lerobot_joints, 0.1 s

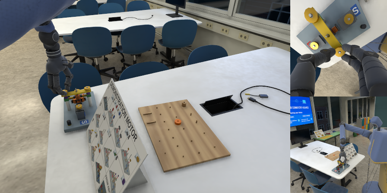R joints 114 14 -117 117 -61 12 0, 616 49 148, 0 0 -100, -98 -18 0, 15, tips 0 -20 176, 15 18 177, -15 19 178. Torso joints 621. Base. Camera 123 -710 650, 71 43 -56, 51 -86 -1
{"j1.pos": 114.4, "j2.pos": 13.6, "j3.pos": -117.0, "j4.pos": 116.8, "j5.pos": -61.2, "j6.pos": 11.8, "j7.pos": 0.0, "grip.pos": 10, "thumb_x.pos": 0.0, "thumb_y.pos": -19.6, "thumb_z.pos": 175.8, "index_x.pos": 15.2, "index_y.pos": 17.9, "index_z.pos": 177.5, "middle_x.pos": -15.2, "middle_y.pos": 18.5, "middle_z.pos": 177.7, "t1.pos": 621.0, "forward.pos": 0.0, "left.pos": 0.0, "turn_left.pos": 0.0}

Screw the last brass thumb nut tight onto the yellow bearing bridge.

{"j1.pos": 113.0, "j2.pos": 14.5, "j3.pos": -115.1, "j4.pos": 116.8, "j5.pos": -63.4, "j6.pos": 11.2, "j7.pos": 24.0, "grip.pos": 0, "thumb_x.pos": 0.0, "thumb_y.pos": 1.4, "thumb_z.pos": 166.7, "index_x.pos": 15.2, "index_y.pos": 1.9, "index_z.pos": 171.4, "middle_x.pos": -15.2, "middle_y.pos": 0.5, "middle_z.pos": 170.6, "t1.pos": 620.2, "forward.pos": 0.1, "left.pos": -0.1, "turn_left.pos": 0.0}
